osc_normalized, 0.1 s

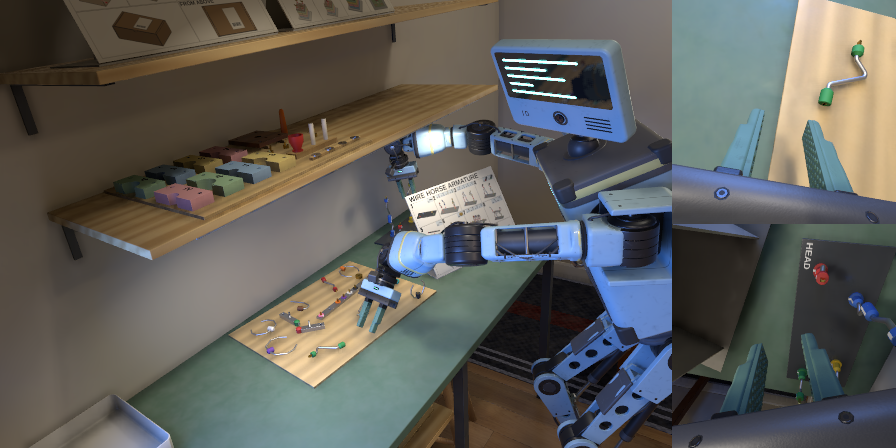R 570 -531 208, -19 -5 -98, 97 -16 -18, 32. L 654 119 69, 37 55 -75, 83 -56 0, 36. Base. Camera 411 1298 916, 22 -89 -40, -97 -19 -12

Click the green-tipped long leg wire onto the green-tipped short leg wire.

[0.000, 0.000, 0.000, 0.000, 0.000, 0.000, 0.42, 0.000, 0.000, 0.000, 0.000, 0.000, 0.000, 0.35, 0.048, 0.077, -0.032]
